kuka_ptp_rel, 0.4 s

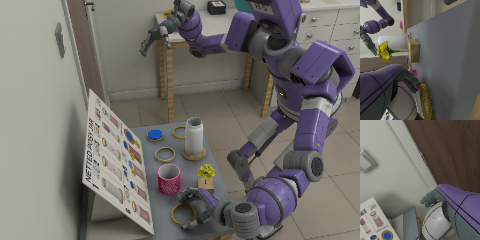R joints 52 60 28 132 -107 91 -81, 473 -299 1062, 47 72 -51, 73 -64 -23, 96, tips 15 -12 123, 21 106 124, 4 106 125, -13 107 122. L joints 79 35 -12 53 97 -87 -145, 649 272 794, 71 -41 -58, 46 88 -6, 70, tips 15 -3 124, 21 -90 125, 4 -87 125, -12 -84 122. Torso joints 304. Camera 933 779 1588, -37 -70 -60, -88 47 0

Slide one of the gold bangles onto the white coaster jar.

R: PTP_REL {A1 -0.03, A2 -0.02, A3 0.05, A4 -0.01, A5 0.01, A6 0.01, A7 -0.03}
L: PTP_REL {A1 0.61, A2 0.50, A3 0.21, A4 2.77, A5 0.00, A6 -0.40, A7 3.23}
L: GRIP(53.9)
L: SET_thumb({thumb_x 0.0, thumb_y -1.0, thumb_z -0.1})
L: SET_middle({middle_x 0.0, middle_y 1.4, middle_z 0.0})
